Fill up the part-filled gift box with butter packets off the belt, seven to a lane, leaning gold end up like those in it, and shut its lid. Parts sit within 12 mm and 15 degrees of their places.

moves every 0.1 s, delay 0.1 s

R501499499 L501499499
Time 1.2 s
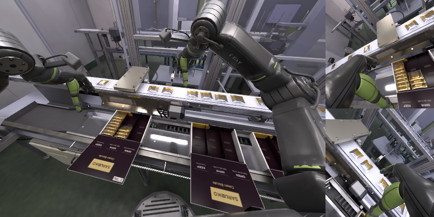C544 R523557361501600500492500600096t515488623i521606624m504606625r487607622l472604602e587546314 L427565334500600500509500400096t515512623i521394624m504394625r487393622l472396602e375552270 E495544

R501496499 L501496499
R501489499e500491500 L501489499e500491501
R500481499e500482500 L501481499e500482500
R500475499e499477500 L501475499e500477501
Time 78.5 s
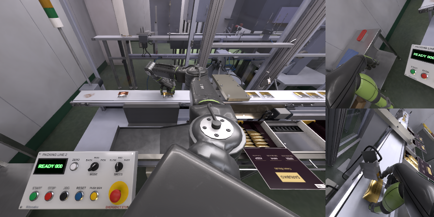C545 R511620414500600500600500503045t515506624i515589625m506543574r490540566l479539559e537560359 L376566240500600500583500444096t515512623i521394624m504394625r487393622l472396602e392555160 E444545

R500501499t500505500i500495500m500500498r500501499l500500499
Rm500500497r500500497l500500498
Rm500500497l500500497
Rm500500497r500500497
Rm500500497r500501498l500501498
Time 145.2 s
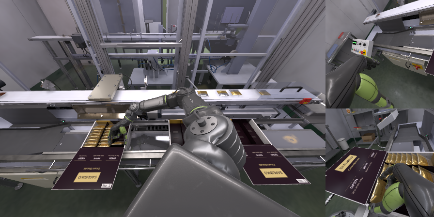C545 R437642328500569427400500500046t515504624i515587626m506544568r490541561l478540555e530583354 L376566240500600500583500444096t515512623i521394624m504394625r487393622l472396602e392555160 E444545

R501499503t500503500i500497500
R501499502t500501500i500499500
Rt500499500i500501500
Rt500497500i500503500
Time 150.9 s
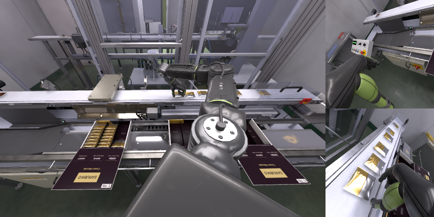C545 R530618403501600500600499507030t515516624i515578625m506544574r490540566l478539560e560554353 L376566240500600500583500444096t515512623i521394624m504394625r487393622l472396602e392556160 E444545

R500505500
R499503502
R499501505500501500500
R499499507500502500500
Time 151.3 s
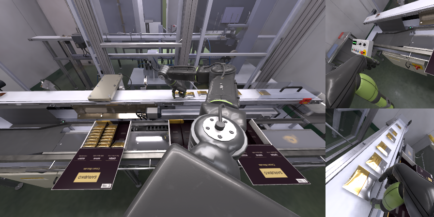C545 R530620403501600500600499509030t515516624i515578625m506544574r490540566l478539560e560555353 L376566240500600500583500444096t515512623i521394624m504394625r487393622l472396602e391556161 E444545

R499498513500503500500
R498498519500504500500
R497499521500504500500
R497499520500504500500
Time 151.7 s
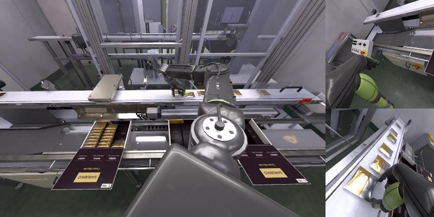C545 R530620409501600500600499505030t515516624i515578625m506544574r490540566l478539560e554555355 L376566240500600500583500444096t515512623i521394624m504394625r487393622l472396602e391556161 E444545

R498498515501503500500
R499499508501502500500
R500500502
R501502499
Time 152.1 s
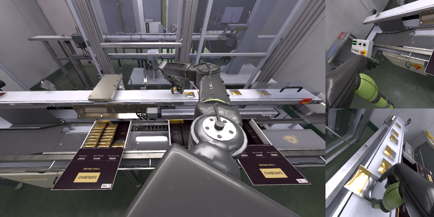C545 R529620416501600499600499500030t515516624i515578625m506544574r490540566l478539560e548556357 L376566240500600500583500444096t515512623i521394624m504394625r487393622l472396602e392556160 E444545

hold
hold
hold
R501497498t501487500i500513500
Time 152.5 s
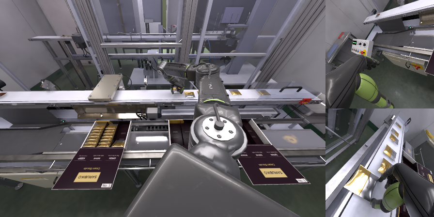C545 R529621416501600500600499500030t515516624i515578625m506544574r490540566l478539560e547556358 L376566240500600500583500444096t515512623i521394624m504394625r487393622l472396602e392556161 E444545

R501493498500500500500t501479499i500522499
R501490501t500482499i500517499
R501489505501500500500t500493500i500506500
R500492512502500500500i500499500
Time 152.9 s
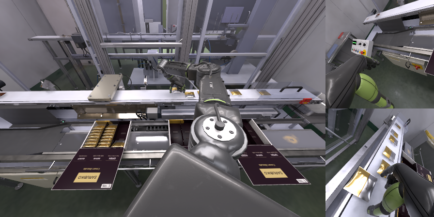C545 R529618417501600500600499500058t515497624i515597625m506544574r490540566l478539560e548556357 L376566240500600500583500444096t515512623i521394624m504394625r487393622l472396602e391556160 E444545

R499495518502500500500t500502500i500498500
R499498521502500499500
R499499522503500499500t500501500
R500500520
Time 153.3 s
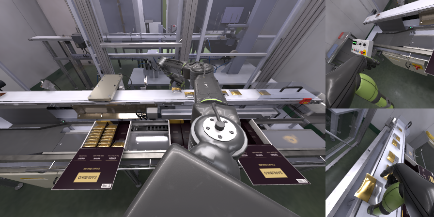C545 R529617425501600503600499500056t515499624i515595625m506544574r490540566l478539560e541556359 L376566240500600500583500444096t515512623i521394624m504394625r487393622l472396602e392556160 E444545

R500500517502500500500
R500503511
R500506506
R501509502
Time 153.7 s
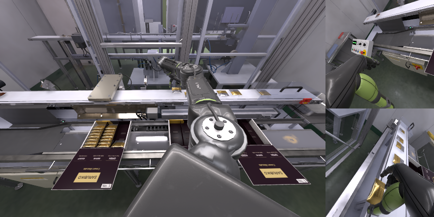C545 R529618432501600504600499500056t515499624i515595625m506544574r490540566l478539560e532558360 L376566240500600500583500444096t515512623i521394624m504394625r487393622l472396602e392555160 E444545

R501508500
R500505499
hold
hold
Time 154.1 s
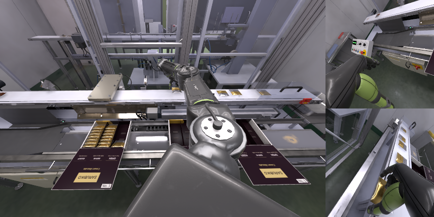C545 R529622433501600505600499500056t515499624i515595625m506544574r490540566l478539560e529560360 L376566240500600500583500444096t515512623i521394624m504394625r487393622l472396602e392555160 E444545

Rt500506500i500492500
Rt500503501i500496501
Rt500505501i500494501m500500498r500500498l500500498
Rt500505500i501495500m500500497r500500497l501500497
Rm500500497r500500497
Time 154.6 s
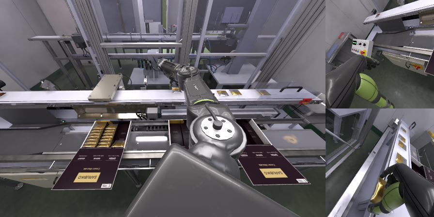C545 R529621433501600505600499500050t515503625i515591626m506544574r490540566l478539559e529560360 L376566240500600500583500444096t515512623i521394624m504394625r487393622l472396602e392555160 E444545

Ri500496500m500500497r500500497l501501498
R500498498t500504500i500496500m500500497l500501498
R500495498t500505500i500495500r500501498
R501491498
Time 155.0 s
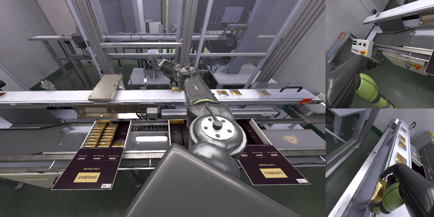C545 R529622433501600505600499500046t515505625i515588625m506544570r490540562l479540556e529560360 L376566240500600500583500444096t515512623i521394624m504394625r487393622l472396602e392556160 E444545

R500486493m500500499
R500482487e522486499
R501482481
R501486479500500500500
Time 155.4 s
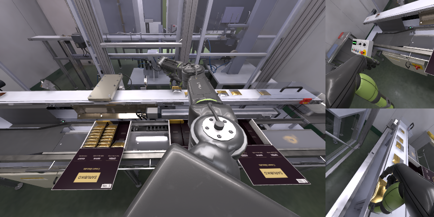C545 R529618431501600505600499500045t515506624i515587625m506544569r490541561l479540555e535557359 L376566240500600500583500444096t515512623i521394624m504394625r487393622l472396602e392555160 E444545

R501492486
hold
hold
hold
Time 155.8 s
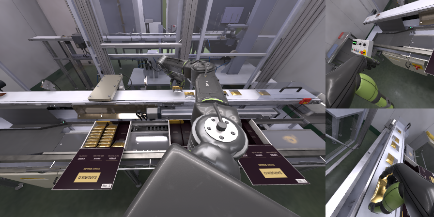C545 R529614425501600505600499500045t515506624i515587625m506544568r490541561l479540555e542555359 L376566240500600500583500444096t515512623i521394624m504394625r487393622l472396602e392556160 E444545

R500494487500495500500
R501489473500490500500
R500485462500485500500
R496483457500480501500
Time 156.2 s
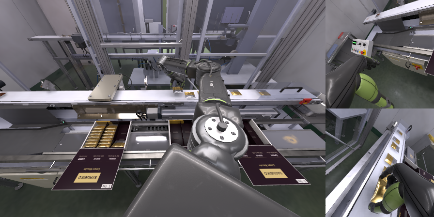C545 R529612420501600505600498507045t515506624i515587625m506544568r490541561l479540555e550554356 L376567240500600500583499444096t515512623i521394624m504394625r487393622l472396602e392556160 E444545

R485485460499475501500
R470489468497469500500
R460492476496464500500
R456493480496463501500
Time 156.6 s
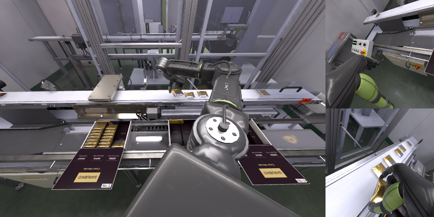C545 R524607405499600505593499537045t515506624i515587625m506544568r490541561l479540555e563553352 L375566240500600500583500444096t515512623i521394624m504394625r487393622l472396602e391556161 E444545

R457493481495464501500
R457493481496464501500
R457493481496464501500
R457493481496464501500
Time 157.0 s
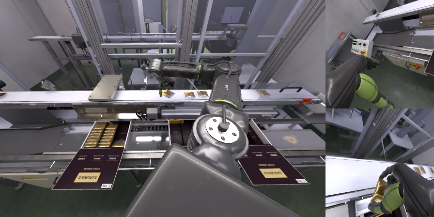C545 R503604396498600496554504584045t515506624i515587625m506544568r490541561l479540555e562553352 L376567240500600500583500444096t515512623i521394624m504394625r487393622l472396602e392556160 E444545

R457495479496464502500
R457498475496464504500t501505500i499496500
R459505469495464506500
R462511463493466508500
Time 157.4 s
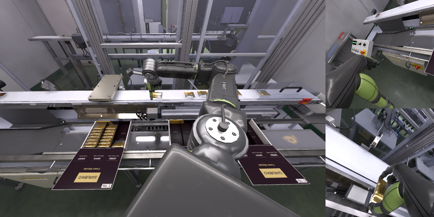C545 R486603388499600490509510599045t515506624i515587625m506544568r490541561l479540555e559553353 L376567240500600500583500444096t515512623i521394624m504394625r487393622l472396602e392556160 E444545

R463515459492467509500
R462516458493467510500e494500502 Le499500500
R462517458492467511500e490501505
R462516458492467510500e485504506
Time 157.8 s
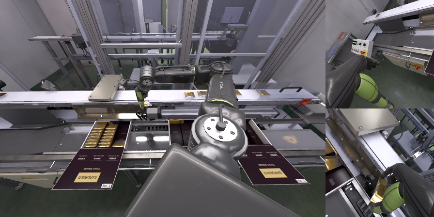C545 R467609370496597478452517586044t516506624i514587625m506544568r490541561l479540555e557553354 L376567240500600500583500444096t515512623i521394624m504394625r487393622l472396602e392556160 E444545

R462518458492467510500e478505508
R462517458492467510500
R463518459491468510500
R465521460489469511500
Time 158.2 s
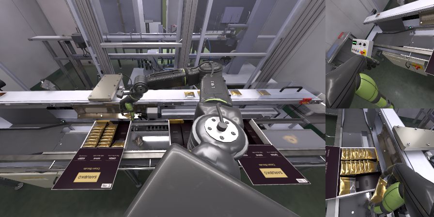C545 R450616352496593465414515549044t516506624i514587625m506544568r490541561l479540555e547555358 L376566240500600500583500444096t515512623i521394624m504394625r487393622l472396602e392556161 E444545

R473526467484473511500t499504500i501496500
R485532478478481510500e477541497
R495534487475487509500e483546493
R500530492478491508500
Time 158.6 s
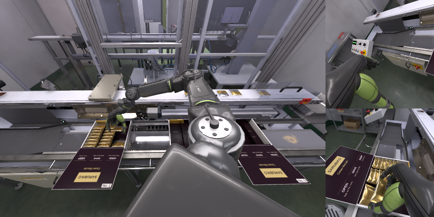C545 R438627337501583444401507509045t515506624i515587625m506544568r490541561l479540555e534566359 L376566240500600500583500444096t515512623i521394624m504394625r487393622l472396602e392556161 E444545

R501520494484495506500
R501510496492498503500
hold
hold
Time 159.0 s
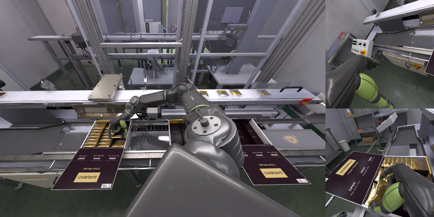C545 R438635334500567426400499499045t515506624i515587625m506544568r490541561l479540555e529579356 L376566240500600500583500444096t515512623i521394624m504394625r487393622l472396602e392556160 E444545

hold
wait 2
R502499500
hold
hold
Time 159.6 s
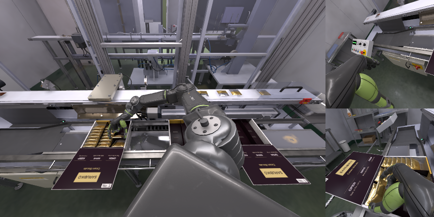C545 R438635334500567426400499499045t515506624i515587625m506544568r490541561l479540555e529579356 L376566240500600500583500444096t515512623i521394624m504394625r487393622l472396602e392556161 E444545

hold
R500506500
R499512500
R499513500
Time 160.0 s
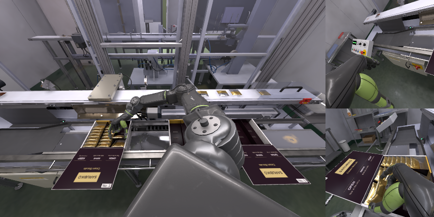C545 R438636334500567426400499499045t515506624i515587625m506544568r490541561l479540555e529579356 L376566240500600500583500444096t515512623i521394624m504394625r487393622l472396602e392556161 E444545

R500510500
R501507499
R500504499t500503500i500497500
Rt500501500i500499500
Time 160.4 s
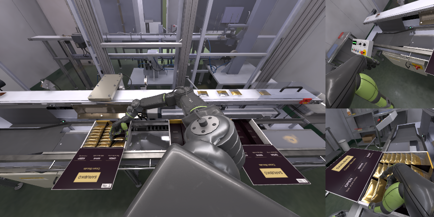C545 R438642334500567426400499499045t515506624i515587625m506544568r490541561l479540555e527582355 L376566240500600500583500444096t515512623i521394624m504394625r487393622l472396602e392556161 E444545

Rt500499500i500501500
Rt500497500i500503500
Rt500495500i500505500
hold
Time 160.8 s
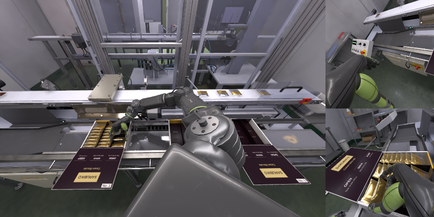C545 R437642335500567426400499499047t515504624i515589625m506544568r490541561l479540555e527582354 L376566240500600500583500444096t515512623i521394624m504394625r487393622l472396602e392556161 E444545

hold
Rt500499500i500501500m500500501r500500501l500500501
R501498499m500500503r500500502l500500502
R501493499m500500505l500499503
R501486500503501499500r500500502
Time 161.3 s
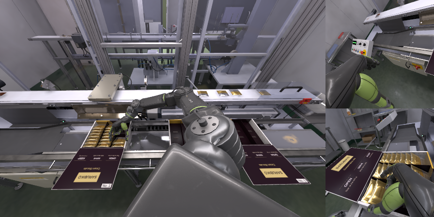C545 R437642334500567426400499499053t515501624i515593625m506543570r490541563l478540557e527582354 L376566240500600500583500444096t515512623i521394624m504394625r487393622l472396602e392556161 E444545

R500477505515503497500m500500503r500500502
R500470510526505494500i500499501l500500501e512457512
R500470512525507495500r500500502e509457510
R500476512518507496500r500499501
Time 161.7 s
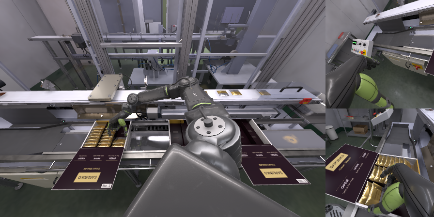C545 R437633338501583445400505505053t515501624i515593625m506543574r490541565l478539559e531572358 L376566240500600500583500444096t515512623i521394624m504394625r487393622l472396602e392556161 E444545

R501488508509505497500
hold
hold
R500499499l501500501
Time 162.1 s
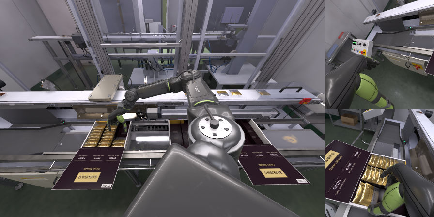C545 R437629341501589455401507512052t515501624i515592626m506543574r490540566l478539559e533564359 L376566240500600500583500444096t515512623i521394624m504394625r487393622l472396602e392556161 E444545

R500497500500501500500t500506500i500496500
R501491503502507497500t500512500i500490500
R502484507504514494500t500512500i500490500
R507477512506522491500t500510500i500491500
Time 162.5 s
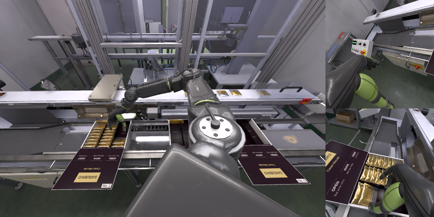C545 R438627342500590456402510520041t515508624i515586626m506543574r490540566l479539560e533562359 L376566240500600500583500444096t515512623i521394624m504394625r487393622l472396602e392556161 E444545

R513474516507528489500t500503500i500497500
R528475520507531489500t500502500i500496500
R545479523507533490500l500500499
R555482524506533491500t500499500l500500499
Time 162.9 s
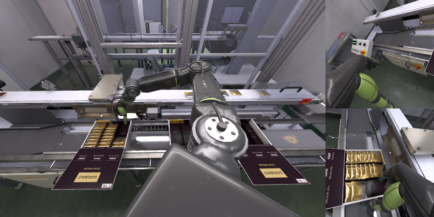C545 R444618349499593464417519553032t515514624i515580626m506543574r490540566l479539560e540555359 L376566240500600500583500444096t515512623i521394624m504394625r487393622l472396602e392556161 E444545

R558483524506532491500t500501500l499500500
R558483524506531491500l500500501
R557484524506531491500
R557484524506532491500l501500500
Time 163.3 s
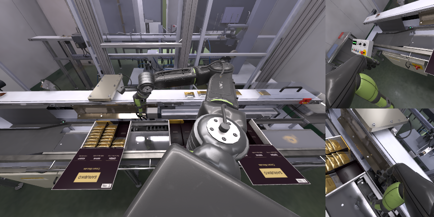C545 R467611360496597475455520587031t515515624i515578626m506543574r490540566l478539560e557553354 L376566240500600500583500444096t515512623i521394624m504394625r487393622l472396602e391556161 E444545

R558485523506532491500
R558488524505533492500
R558494525504536493500
R557500525503538494500
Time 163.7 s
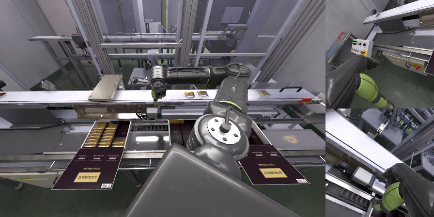C545 R495605372497599487510514599030t515515624i515578626m506543574r490540566l479539560e569553348 L376566240500600500583500444096t515512623i521394624m504394625r487393622l472396602e391556161 E444545

R557504525502539495500e515504490
R556506525502539496500e513504490 Le501499499
R555506525502539497500e510503491
R555506525503539497500e506500494
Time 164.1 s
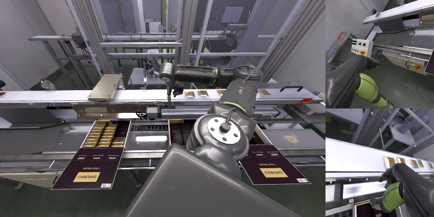C545 R519606384497600492563508577030t515515624i515578626m506543574r490540566l479539560e576553343 L376566240500600500583500444096t515512623i521394624m504394625r487393622l472396602e391555161 E444545

R555507524503539497500e504501496
R553508525503539497500e500500500
R551511525503539497500e495500504
R537516522502532497500e489499509
